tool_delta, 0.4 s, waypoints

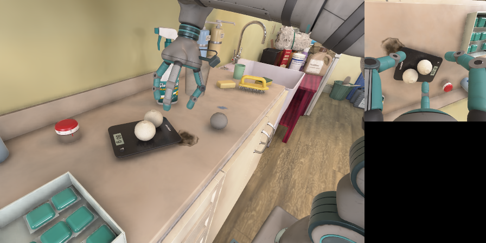R -13 251 497, -19 95 -24, -92 -26 -29, 104, tips 0 -62 179, 53 31 178, -54 31 179. Camera 446, 4 55 84, 100 -7 0

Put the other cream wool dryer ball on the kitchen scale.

done
